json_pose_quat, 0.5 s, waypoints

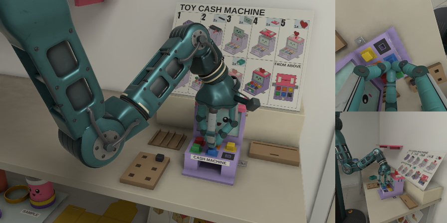R 471 43 88, 0 0 -100, -94 33 0, 2, tips 0 -10 153, 8 5 152, -8 5 153. Base. Camera 31 -450 456, 49 77 -42, 85 -52 3
{"arm": {"position": [0.471, 0.043, 0.088], "rotation": [0.002, -0.577, 0.817, 0.000], "gripper": 0.002, "thumb": [0.000, -0.010, 0.153], "index": [0.008, 0.005, 0.152], "middle": [-0.008, 0.005, 0.153]}, "base": [0.000, 0.000, 0.000]}

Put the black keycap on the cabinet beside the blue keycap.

{"arm": {"position": [0.471, 0.044, 0.215], "gripper": 0.003}, "base": [0.000, 0.000, 0.001]}
